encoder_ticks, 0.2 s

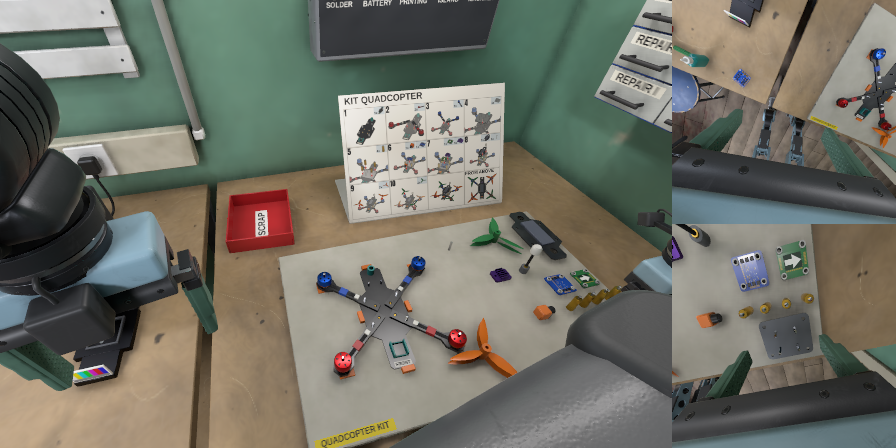R joints 93 116 -95 111 90 -67 6, 218 -618 895, 0 0 -100, -18 -98 0, 94. L joints 109 22 -65 119 -80 112 -82, 359 68 1098, 0 0 -100, 0 -100 0, 110. Torso joints 451. Base. Head -25 43. Camera 162 -35 1371, 66 -31 -68, -42 -91 0
3101,3362,971,3314,3067,1286,2114,94,3287,2301,1303,3397,1133,3319,1112,110,451,0,0,2048,1764,2538

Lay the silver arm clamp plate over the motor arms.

3099,3364,964,3306,3069,1296,2109,94,3287,2302,1303,3397,1133,3319,1112,110,451,0,0,2048,1765,2539
